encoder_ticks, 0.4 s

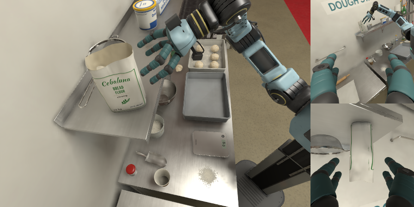R joints -16 125 59 79 -99 81 127, 528 -454 786, 80 -38 -47, 43 90 0, 102, tips 18 -60 131, 19 58 131, -19 58 131, -19 -59 131. L joints 22 65 40 99 -41 93 -140, 357 356 673, 37 -92 -12, -88 -30 -36, 112, tips 19 66 131, 19 -66 131, -19 -66 131, -19 66 131. Torso joints 935. Camera 668 -130 1050, -23 -57 -79, -83 54 -14
1863,3467,2721,2952,921,2975,3498,102,18,-60,131,19,58,131,-19,58,131,-19,-59,131,2302,2790,2502,3169,1579,3108,460,112,19,66,131,19,-66,131,-19,-66,131,-19,66,131,935

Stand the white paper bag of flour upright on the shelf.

1960,3418,2744,3093,936,3097,3553,100,18,-58,131,19,59,131,-19,58,131,-19,-58,131,2304,2794,2497,3167,1581,3106,458,112,19,66,131,19,-66,131,-19,-66,131,-19,66,131,934
